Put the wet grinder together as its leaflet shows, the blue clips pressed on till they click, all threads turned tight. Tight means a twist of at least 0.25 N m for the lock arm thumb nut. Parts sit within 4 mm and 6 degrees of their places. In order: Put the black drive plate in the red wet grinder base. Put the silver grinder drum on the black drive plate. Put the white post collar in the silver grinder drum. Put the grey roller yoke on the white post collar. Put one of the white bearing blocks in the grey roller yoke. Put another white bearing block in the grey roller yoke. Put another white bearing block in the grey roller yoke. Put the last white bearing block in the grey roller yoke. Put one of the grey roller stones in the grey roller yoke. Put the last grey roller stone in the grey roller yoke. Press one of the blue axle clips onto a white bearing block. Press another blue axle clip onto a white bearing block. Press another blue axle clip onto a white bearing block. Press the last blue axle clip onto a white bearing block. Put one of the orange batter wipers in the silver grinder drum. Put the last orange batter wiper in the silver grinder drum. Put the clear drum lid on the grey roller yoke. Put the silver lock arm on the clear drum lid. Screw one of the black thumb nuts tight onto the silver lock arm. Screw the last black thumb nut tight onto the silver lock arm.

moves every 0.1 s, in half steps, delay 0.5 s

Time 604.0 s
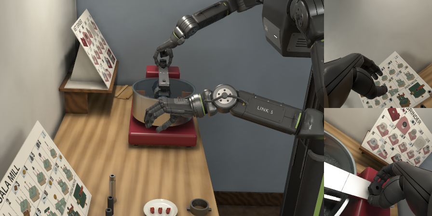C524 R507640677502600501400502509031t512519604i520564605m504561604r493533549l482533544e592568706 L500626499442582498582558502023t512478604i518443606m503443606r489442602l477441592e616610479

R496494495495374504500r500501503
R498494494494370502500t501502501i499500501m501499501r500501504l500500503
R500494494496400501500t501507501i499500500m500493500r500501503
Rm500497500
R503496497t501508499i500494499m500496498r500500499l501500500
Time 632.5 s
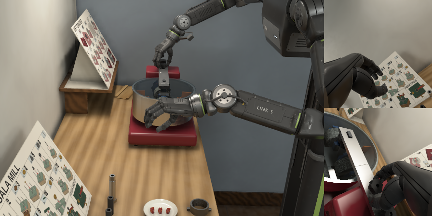C524 R507641678502600502430503428033t509517603i521563605m506563605r492533549l482533544e589567705 L500626499443582498582557502023t512478604i518443606m503443606r489442602l477441592e616610479

R504498499500502500500t502520493i499488498m500492496r500500498l500500498
R506498498500540500500t502518494i499490498m500492497
R504498499500580500500r500500498
R504498499502610499500t504520494i499490498m499491497r500500498l501500498
R504498499503622501500t505524491i498487497m499488496r500500498
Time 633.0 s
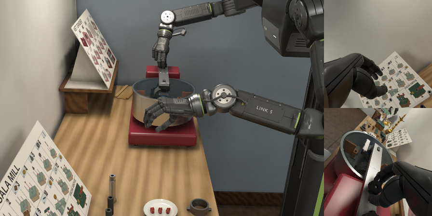C524 R506640678500600500475500403026t513521604i520561605m505560605r492534555l482533550e581576700 L500626499443582498582557502023t512478604i518443606m503443606r489442602l477441592e616610479

R504498499501618502500t505527489i498485496m499487495r500500498l501500498
R503498497497610505500r500500498l500500498
R503498495497602505500t505530487i497480495m500484495r500500498
R503498495497606505500r500500498l500500498
R501498496499616504500r500501498
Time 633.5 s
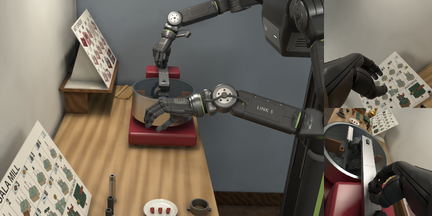C524 R507641678502600502430503428023t512523603i520561605m505558604r492533552l483533547e589569705 L500626499442582498582558502023t512478604i518443606m503443606r489442602l477441592e616610479

R499498498499626504500
R498498501502628506500t509525490i498485495m500487495l500501499
R499498503501596504500t506510498i499495499m500495499l500501500
Rt504500500i499502500m499500500r500499501l500500501
R502500499500492500500t506499501i499504501m500502500
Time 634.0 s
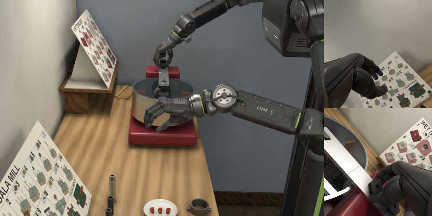C524 R507641677502600500400502506021t506524603i520559605m504557605r492534548l482533544e592565706 L500626499443582498582557502023t512478604i518443606m503443606r489442602l477441592e616610479

Rt505499500i500504500m500504500
Rt504499500i500504500m500504500
Rt504495500i500505500m500505500r500500501
Rt506494501i500503500r500500502l500500501
R502498499500496500500t507494501i500501500m501502500
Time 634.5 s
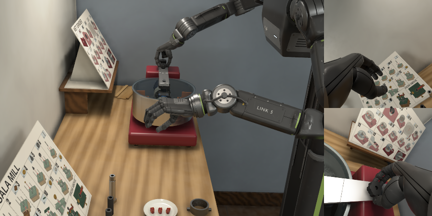C524 R507641678500600500412500548025t504521603i520560605m504558605r492533549l482533545e590574704 L500626499443582498582558502023t512478604i518443606m503443606r489442602l477441592e616610479

R503498501500470500500t504497501i500501500m501502500r499501503l500500501
R504498501500438500500r499500503l500500501
R504496499500412500500r500500502l500500501
R504496499498400501500r500500502l500500501
R502494499498398501500l500500501
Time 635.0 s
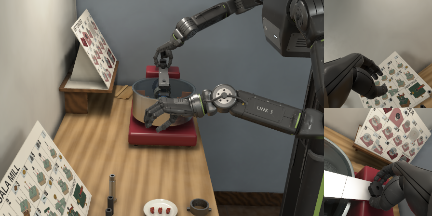C524 R507641677500600500409500542036t511515604i520564605m504563605r492533551l482533546e591573704 L500626499443582498582557502023t512478604i518443606m503443606r489442602l477441592e616610479

R499494503499400503500l500500501
R497492503499400503500r500500501l500500501
R496492501499400503500r500500501l500500501
R497492499497396503500l500500501
R498492494495394504500l500500501
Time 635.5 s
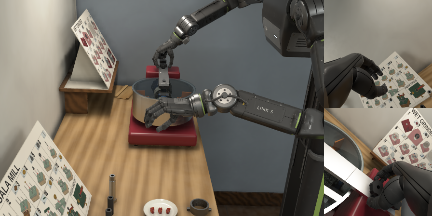C524 R508641677502600500401502488038t512514604i520565605m505564605r492533554l482533547e592565706 L500626499442582498582558502023t512478604i518443606m503443606r489442602l477441592e616610479

R500492494495394504500l500500501
R500492494497396503500
R501494496498422501500l501500501
R501496497500454500500
hold
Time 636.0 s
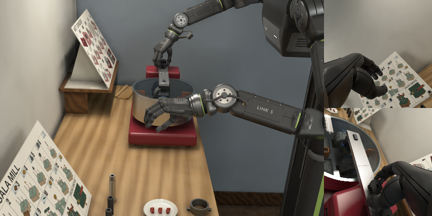C524 R507640678501600501433502426038t512514604i520565605m505565605r492533555l482533548e588569705 L500626499443582498582557502023t512478604i518443606m503443606r489442602l477441592e616610479

hold
hold
hold
R502500499500526500500
R502500499500548500500t500503500i500497500m500498500
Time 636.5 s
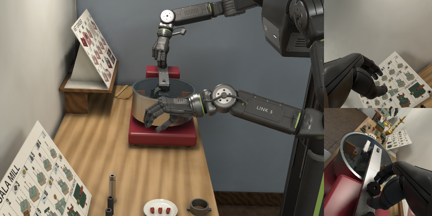C524 R507640677500600499477499403038t512514604i520565605m505565605r492533555l482533550e581577700 L500626499443582498582557502023t512478604i518443606m503443606r489442602l477441592e616610479

R504498499500548500500t500508500i500492500m500492500
R504496499500534500500t500512500i500488500m500489500
R504498499500518500500t501505500i499498500m500498500
R502498499500512500500t502515496i499494498m500495498r500501498l500500499
R502500499500520500500t504528490i498488496m500489495r500500497l500500498
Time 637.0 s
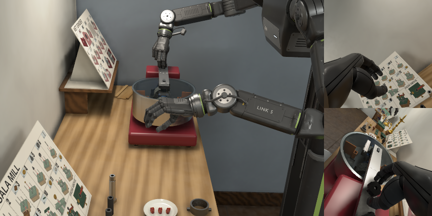C524 R506640677500600500462500407036t512515604i520563605m505564605r492533555l482533550e583576701 L500626499443582498582557502023t512478604i518443606m503443606r489442602l477441592e616610479

R501498497500532500500t505533485i498483494m499485493
R501498497501540502500t506532486r500500498l501500498
R501498497501544502500t507533486i497481494m499483494r500500498l501500498
R501496497501542502500t509533486r500500498
R501496497500540500500m500484494r500500498l500500498
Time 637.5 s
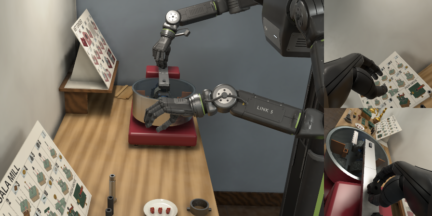C524 R507640678501600500450500413024t511521604i520559605m505558605r492534554l482533549e586573703 L500626499443582498582557502023t512478604i518443606m503443606r489442602l477441592e616610479

R499498498500536500500t512533485r500500498l500500498
R500498500498534501500t514532486i497484495m500485494r500500498
R500498500498528501500t516531487i496486495m500486494r500501498l500501498
R500496500500522500500t517529488m500487494
R500496500500518500500t519528489i496487496m500487495
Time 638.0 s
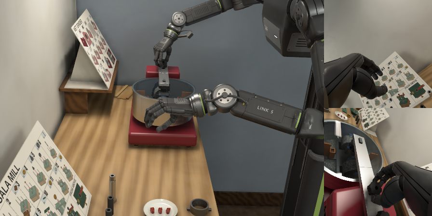C524 R507640677500600500426500433021t505522604i521556605m504557605r492533550l482533545e590568705 L500626499443582498582558502023t512478604i518443606m503443606r489442602l477441592e616610479

R499498503501514502500i497488496m499487495r500501499l500501499
R499498503501514502500t519528489
R500498500500514500500i496488496
R498498501502514499500
R498498501500514500500t518528489m500488495r499501499
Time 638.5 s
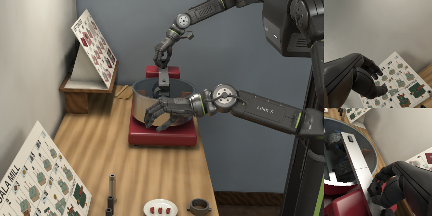C524 R507640677500600499416500445022t504522604i521556605m506557605r492534548l482534543e591566706 L500626499442582498582558502023t512478604i518443606m503443606r489442602l477441592e616610479

R502500499500500500500
hold
hold
hold
hold
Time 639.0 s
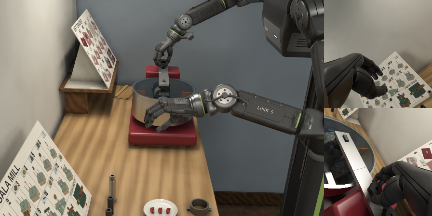C524 R507640677500600499412500453023t508521604i521556605m505557605r492535547l482535543e591565706 L500626499442582498582558502023t512478604i518443606m503443606r489442602l477441592e616610479

Rt512525491i497489496m499489496
Rt507512498i498495499m500495499
R500498500t500499500i500501500m501500500
Rm501501500
Rt501499500i500502500m500502500
Rt501499500i500502500m499502500
Rt501497500i500504500m500504500
Rt503493500i499507500m500506500r500500503l500499503
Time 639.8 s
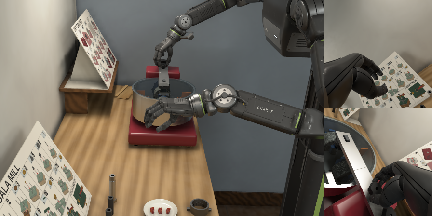C524 R507640677500600499413500450024t509520605i521556605m505558605r491536547l482535543e591565706 L500626499443582498582558502023t512478604i518443606m503443606r489442602l477441592e616610479

Rt503495500i499505500m500504500r500499503
Rt503498500m500502500r500498506l501498505
Rr500500504l500500503
Rt501501500r500500503l500500503
Rr500500502l500500501
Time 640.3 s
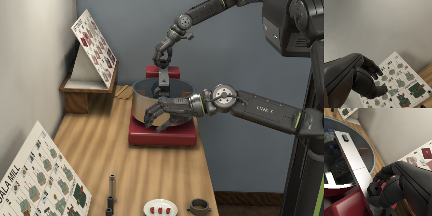C524 R507640677500600499413500451032t509517605i521560605m505562605r491536547l482535543e591565706 L500626499443582498582557502023t512478604i518443606m503443606r489442602l477441592e616610479

Rr500500502l500500501
hold
Rr500500501l500500501
Rl501499501
R502492499t500496500i500504500m500504500r500499501l501500501
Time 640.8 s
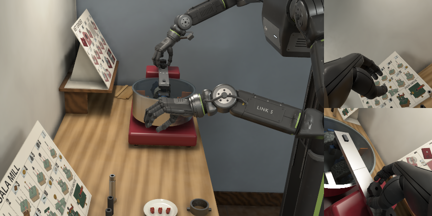C524 R507640677500600499413500451038t513514605i520564605m505565605r491534554l482534548e591565706 L500626499443582498582557502023t512478604i518443606m503443606r489442602l477441592e616610479

R504470499501500502500t500491500i500510500m500510500l501500501
R504440499500500508500t500486500i500515500m500514500
R506410498498500521500t500483500i500517500m500517500
R508388498498500534500t500484499i500515499m500516500
R510374499499500544500t500489498
R510376497498500547500
R510398497497498543500
R507428496497500537500
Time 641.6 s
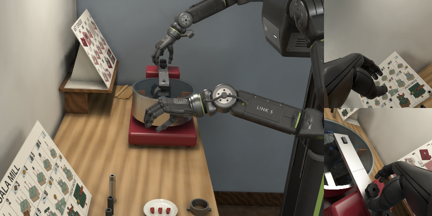C524 R507634677498600500413498451060t512503605i520577606m505576605r491534556l482533550e594559708 L500626499443582498582557502023t512478604i518443606m503443606r489442602l477441592e616610479

R504458499498500526500
R502482499
R500502500501500496500e496500501
R499516498500500481500e477500499
R499532498502500472500e471508501
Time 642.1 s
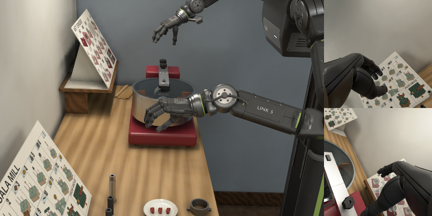C524 R507610677467594499418470451080t512489603i520589604m505589605r491534556l482533550e602538708 L500626499442582498582558502023t512478604i518443606m503443606r489442602l477441592e616610479

R499540496502500472500e471526503
R499538498501500477500
R500530500501500483500
R503518501
hold
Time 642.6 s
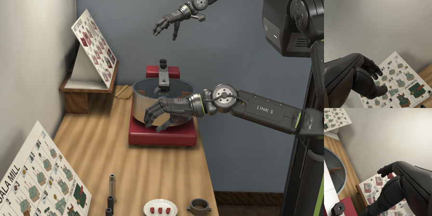C524 R507610677469595498417472451080t512489603i520589604m505589605r491534556l482533550e601538708 L500626499443582498582557502023t512478604i518443606m503443606r489442602l477441592e616610479

hold
hold
hold
hold
hold
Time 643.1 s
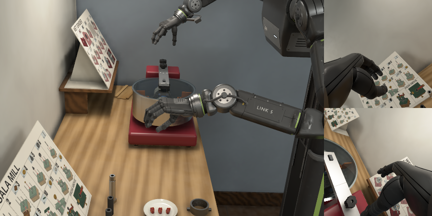C524 R507616677480598499415482451080t512489603i520589604m505589605r491534556l482533550e598543708 L500626499443582498582557502023t512478604i518443606m503443606r489442602l477441592e616610479

hold
hold
hold
hold
hold
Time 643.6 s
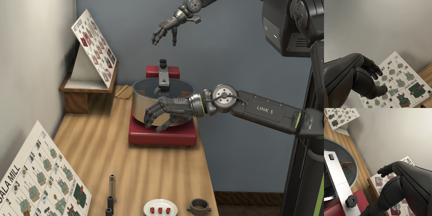C524 R507616677481598499415483451080t512489603i520589604m505589605r491534556l482533550e598543708 L500626499443582498582557502023t512478604i518443606m503443606r489442602l477441592e616610479

hold
hold
hold
hold
hold
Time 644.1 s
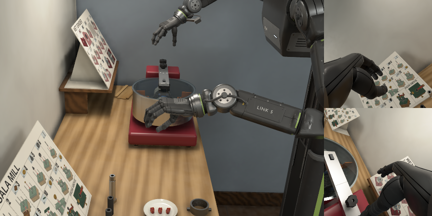C524 R507616677481598499415483451080t512489603i520589604m505589605r491534556l482533550e598543708 L500626499443582498582557502023t512478604i518443606m503443606r489442602l477441592e616610479

done
